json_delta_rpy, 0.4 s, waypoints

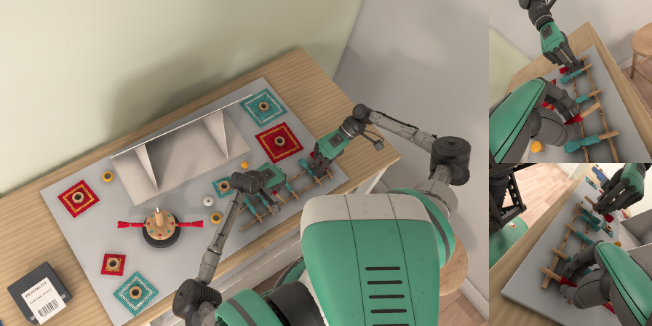R 378 -381 829, -1 11 -99, 0 99 11, 8, tips 15 35 124, 24 58 126, 6 58 125, -10 40 63, -21 39 57. L 379 -163 885, -2 -10 -99, -17 98 -10, 8, tips 15 -34 125, 24 -57 125, 6 -57 126, -10 -43 56, -22 -42 51. Base. Camera -45 374 2261, 35 -33 -88, -57 -82 8

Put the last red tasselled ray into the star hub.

{"right": {"position": {"x": 2.1, "y": 7.1, "z": 39.5}, "rotation": {"roll": 0.0, "pitch": 0.0, "yaw": -0.2}, "grip": 0.00, "thumb": {"thumb_x": 2.1, "thumb_y": 17.1, "thumb_z": -6.0}, "index": {"index_x": -1.9, "index_y": -11.1, "index_z": -4.0}, "middle": {"middle_x": -0.4, "middle_y": -8.2, "middle_z": -3.7}, "ring": {"ring_x": 0.0, "ring_y": 0.1, "ring_z": -4.0}, "little": {"little_x": 0.0, "little_y": 0.8, "little_z": -3.4}}, "left": {"position": {"x": -0.2, "y": 29.4, "z": 5.5}, "rotation": {"roll": 0.8, "pitch": 2.0, "yaw": 10.1}, "grip": 0.00, "thumb": {"thumb_x": 0.5, "thumb_y": -18.0, "thumb_z": -6.0}, "index": {"index_x": -1.5, "index_y": 7.7, "index_z": -2.7}, "middle": {"middle_x": -0.2, "middle_y": 9.3, "middle_z": -3.9}, "ring": {"ring_x": -0.1, "ring_y": -0.2, "ring_z": 0.0}, "little": {"little_x": 0.3, "little_y": 0.0, "little_z": -0.1}}, "base": {"forward": 0.1, "left": -0.1, "turn_left": 0.0}}
